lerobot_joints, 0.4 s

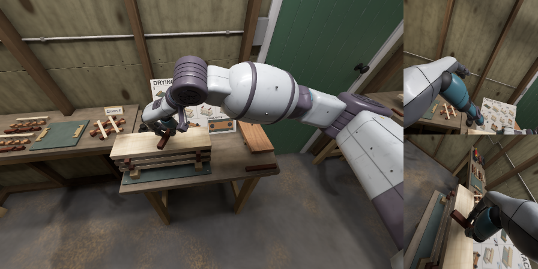R joints 94 33 -73 124 60 -72 11, 578 78 1080, 25 -9 -96, 30 95 -1, 13, tips 22 39 153, 30 73 155, 6 72 155. L joints 32 61 49 127 91 -80 62, 491 442 1441, 44 -73 -52, -90 -36 -26, 119, tips 21 14 152, 30 -130 154, 6 -130 154. Torso joints 499. Base. Camera 183 -9 1468, 68 -7 -73, -11 -99 0
{"right_j1.pos": 93.7, "right_j2.pos": 33.3, "right_j3.pos": -72.9, "right_j4.pos": 124.4, "right_j5.pos": 59.9, "right_j6.pos": -72.2, "right_j7.pos": 11.0, "right_grip.pos": 11, "right_thumb_x.pos": 22.0, "right_thumb_y.pos": 38.7, "right_thumb_z.pos": 153.1, "right_index_x.pos": 30.3, "right_index_y.pos": 72.6, "right_index_z.pos": 154.8, "right_middle_x.pos": 6.2, "right_middle_y.pos": 71.6, "right_middle_z.pos": 154.8, "left_j1.pos": 31.8, "left_j2.pos": 60.7, "left_j3.pos": 48.6, "left_j4.pos": 126.7, "left_j5.pos": 90.7, "left_j6.pos": -80.0, "left_j7.pos": 61.7, "left_grip.pos": 100, "left_thumb_x.pos": 21.4, "left_thumb_y.pos": 13.5, "left_thumb_z.pos": 151.9, "left_index_x.pos": 29.9, "left_index_y.pos": -129.6, "left_index_z.pos": 153.6, "left_middle_x.pos": 5.8, "left_middle_y.pos": -130.1, "left_middle_z.pos": 154.5, "t1.pos": 499.4, "forward.pos": 0.0, "left.pos": 0.0, "turn_left.pos": 0.0}

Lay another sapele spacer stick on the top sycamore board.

{"right_j1.pos": 94.7, "right_j2.pos": 22.3, "right_j3.pos": -75.1, "right_j4.pos": 112.4, "right_j5.pos": 68.0, "right_j6.pos": -65.7, "right_j7.pos": -7.2, "right_grip.pos": 0, "right_thumb_x.pos": 22.8, "right_thumb_y.pos": 50.6, "right_thumb_z.pos": 150.1, "right_index_x.pos": 29.9, "right_index_y.pos": 65.4, "right_index_z.pos": 152.5, "right_middle_x.pos": 6.4, "right_middle_y.pos": 66.6, "right_middle_z.pos": 152.8, "left_j1.pos": 31.8, "left_j2.pos": 60.6, "left_j3.pos": 48.7, "left_j4.pos": 126.7, "left_j5.pos": 90.8, "left_j6.pos": -80.0, "left_j7.pos": 61.7, "left_grip.pos": 100, "left_thumb_x.pos": 21.3, "left_thumb_y.pos": 13.5, "left_thumb_z.pos": 151.9, "left_index_x.pos": 29.9, "left_index_y.pos": -129.5, "left_index_z.pos": 153.6, "left_middle_x.pos": 5.8, "left_middle_y.pos": -130.0, "left_middle_z.pos": 154.5, "t1.pos": 498.7, "forward.pos": 0.1, "left.pos": -0.2, "turn_left.pos": 0.0}
